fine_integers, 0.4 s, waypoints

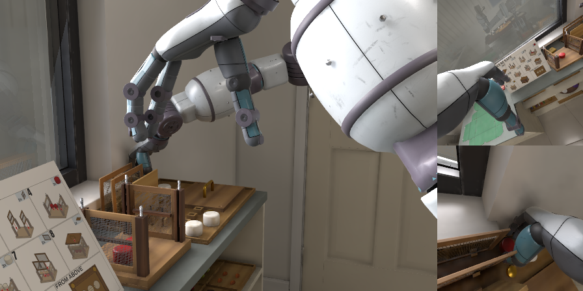R 937 -254 49, 0 9 -100, 75 -66 -7, 48, tips 21 24 153, 33 92 155, 9 91 154. L 459 546 410, 0 1 -100, -100 2 0, 119, tips 21 14 152, 30 -130 154, 6 -130 154. Base. Camera 230 1171 543, 30 -93 -23, -95 -31 0
93668,-25450,4949,-27835,-12540,-535,4764,2131,2378,15300,3335,9224,15453,900,9140,15395,45936,54627,41029,-21927,22439,89,11900,2136,1353,15193,2993,-12959,15360,576,-13010,15448,0,0,0

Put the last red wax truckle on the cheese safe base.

93668,-25450,3649,-27835,-12542,-535,4762,2150,2363,15300,3340,9232,15417,903,9132,15399,45945,54621,41036,-21927,22440,90,11900,2135,1353,15193,2993,-12959,15360,576,-13010,15449,9,7,0
